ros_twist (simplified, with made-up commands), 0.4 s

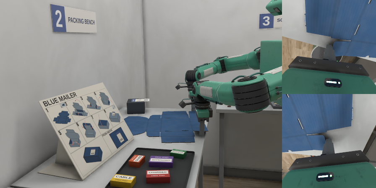R 486 -282 23, 1 11 -99, 0 -99 -11, 0. L 486 121 24, 0 -12 -99, 0 -99 12, 0. Base. Camera 641 1388 449, 9 -98 -19, -100 -9 -4

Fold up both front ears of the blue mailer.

right_twist: {linear: {x: -0.002, y: 0.074, z: 0.076}, angular: {x: 0.78, y: 0.00, z: 0.00}}
right_gripper: {position: 0.000}
left_twist: {linear: {x: 0.000, y: -0.072, z: 0.074}, angular: {x: -0.77, y: 0.00, z: 0.00}}
left_gripper: {position: 0.000}
cmd_vel: {linear: {x: 0.000, y: 0.000}, angular: {z: 0.000}}
